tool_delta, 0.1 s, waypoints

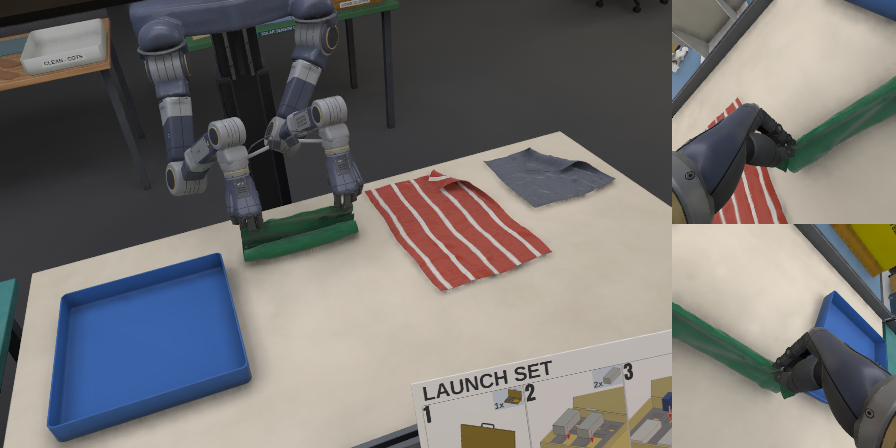R -278 817 1090, -6 98 20, 27 20 -94, 0, tips 15 37 125, 25 47 125, 5 47 125, -10 43 56, -22 41 51. L -71 817 1147, -6 98 20, -27 -21 94, 0, tips 15 -37 126, 24 -47 125, 5 -47 126, -10 -43 56, -22 -42 51. Base. Camera 916, -6 60 79, 100 10 0

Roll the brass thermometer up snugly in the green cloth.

R500524506496500500501t502517494i497493497m501493496r500500500l501500500 L499476505504500500500t502479493i497505498m501507496r500500500l501501501 B500501500
